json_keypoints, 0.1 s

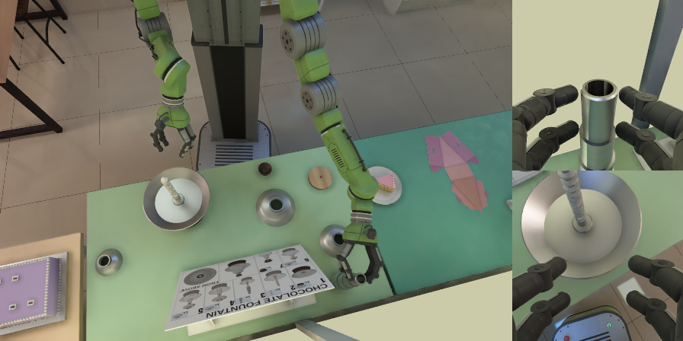R 401 -144 1012, 48 -13 -87, -27 -96 0, 54, tips 19 -35 146, 18 35 146, -18 35 146, -18 -35 147. L 775 412 963, 97 -10 -24, -10 -99 0, 35, tips 18 26 146, 18 -25 146, -18 -25 146, -18 25 146. Base. Camera 829 100 1820, -40 2 -92, -1 100 3
{"right": {"points": [343.3, -127.8, 1115.9, 410.7, -108.2, 1011.8, 391.2, -179.3, 1011.9], "thumb": [18.7, -34.6, 146.2], "index": [18.4, 35.1, 146.2], "middle": [-18.4, 34.9, 146.5], "ring": [-18.4, -34.6, 146.8]}, "left": {"points": [659.2, 424.6, 991.4, 772.2, 384.9, 962.8, 778.0, 439.7, 962.8], "thumb": [18.4, 25.9, 146.3], "index": [18.4, -25.2, 146.1], "middle": [-18.4, -25.2, 146.1], "ring": [-18.4, 25.3, 146.0]}, "base": [0.0, 0.0, 0.000]}

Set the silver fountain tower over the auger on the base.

{"right": {"points": [342.6, -127.9, 1116.1, 409.9, -108.4, 1012.0, 390.5, -179.2, 1012.1], "thumb": [18.7, -34.8, 146.2], "middle": [-18.4, 34.6, 146.4], "ring": [-18.4, -34.3, 146.7]}, "left": {"points": [661.8, 423.8, 991.0, 774.8, 384.0, 962.1, 780.6, 439.4, 962.1], "thumb": [18.4, 26.5, 147.2], "index": [18.4, -26.7, 147.1], "middle": [-18.4, -26.7, 147.1], "ring": [-18.4, 26.4, 146.8]}, "base": [-0.1, -0.1, 0.000]}
